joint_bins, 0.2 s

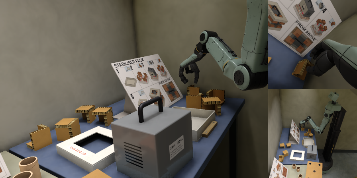R joints 53 7 116 15 -87 -40, 429 -369 109, -5 -20 -98, 97 -23 0, 41, tips 19 26 148, 30 86 150, 8 86 150, -14 48 80. Torso joints 689. Base. Camera 150 821 354, 47 -86 -22, -88 -46 -10

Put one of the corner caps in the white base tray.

131 131 122 130 130 125 91 128 128 128 128 128 128 128 128 128 128 128 128 128 128 128 128
